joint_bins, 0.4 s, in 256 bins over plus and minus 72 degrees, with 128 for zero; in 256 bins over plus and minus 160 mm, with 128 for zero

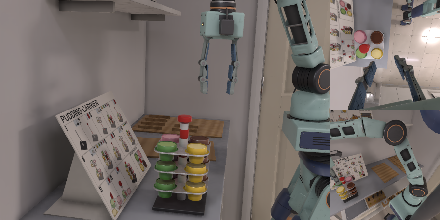R joints -37 27 23 72 -11 82 133, 363 425 342, 1 0 -100, -96 -28 -1, 56. Torso joints 404. Base. Camera 368 1407 474, 13 -97 -20, -99 -14 3

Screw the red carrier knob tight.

done
